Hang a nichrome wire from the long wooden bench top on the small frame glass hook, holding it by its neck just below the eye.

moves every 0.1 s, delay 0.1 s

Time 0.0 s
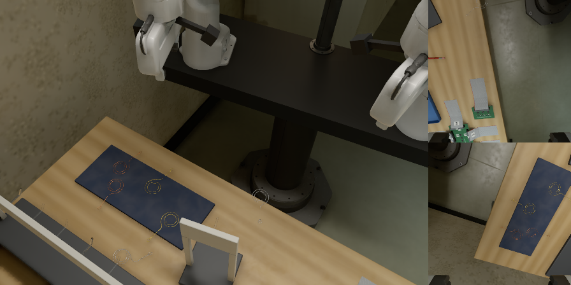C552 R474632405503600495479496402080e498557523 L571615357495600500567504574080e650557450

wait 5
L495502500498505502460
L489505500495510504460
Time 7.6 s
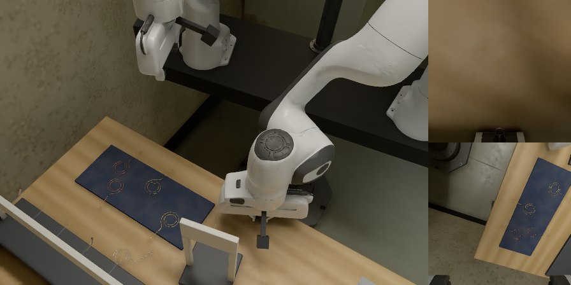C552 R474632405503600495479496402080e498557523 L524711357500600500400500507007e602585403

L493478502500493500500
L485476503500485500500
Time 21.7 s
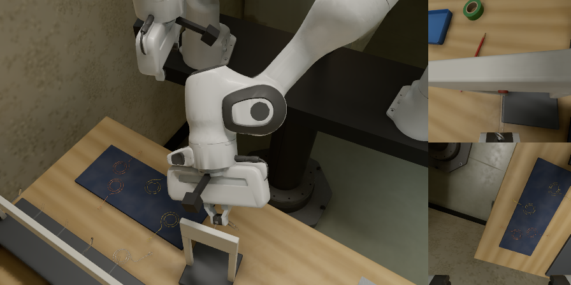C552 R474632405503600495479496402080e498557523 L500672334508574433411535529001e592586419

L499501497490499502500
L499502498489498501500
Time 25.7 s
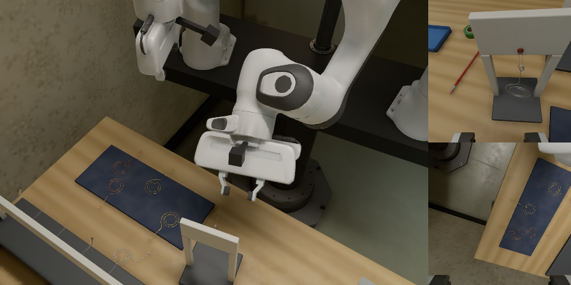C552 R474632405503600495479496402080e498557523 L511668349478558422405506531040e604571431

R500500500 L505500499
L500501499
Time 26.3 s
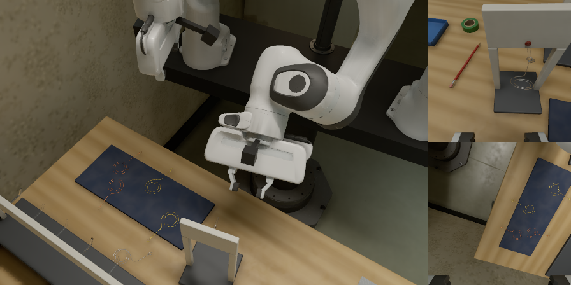C552 R474632405503600495479496402080e498557523 L513668349476559423405503532040e605571431

hold
hold
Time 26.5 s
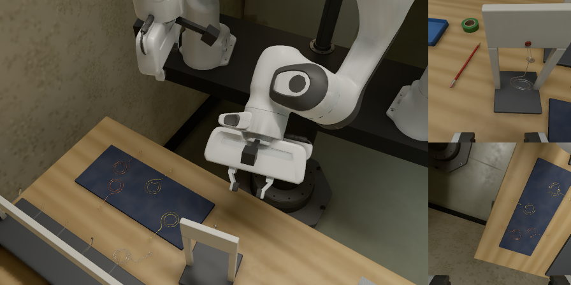C552 R474632405503600495479496402080e498557523 L513668349476559423405503532040e605571431

hold
hold
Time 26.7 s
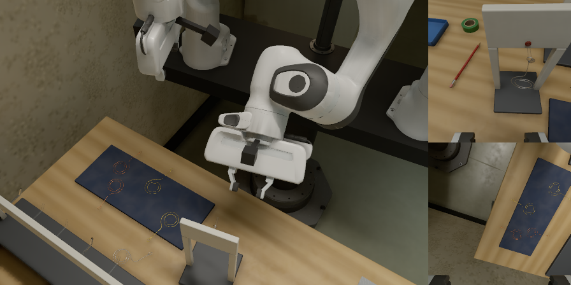C552 R474632405503600495479496402080e498557523 L513668349476559423405503532040e605571431

hold
hold
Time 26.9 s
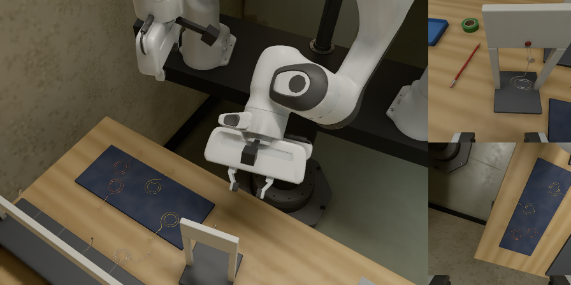C552 R474632405503600495479496402080e498557523 L513668349476559423405503532040e605571431

hold
hold
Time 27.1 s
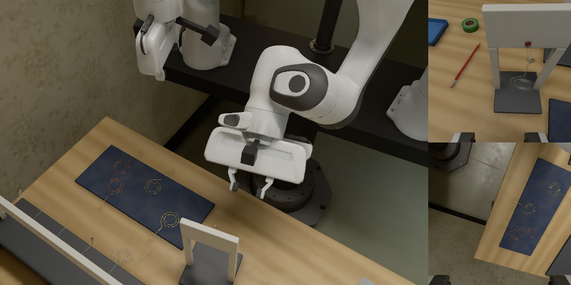C552 R474632405503600495479496402080e498557523 L513668349476559423405503532040e605571431

hold
hold
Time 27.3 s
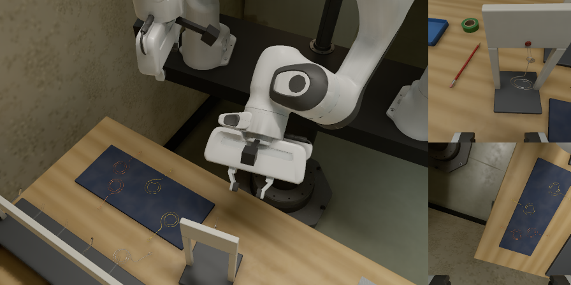C552 R474632405503600495479496402080e498557523 L513668349476559423405503532040e605571431

done
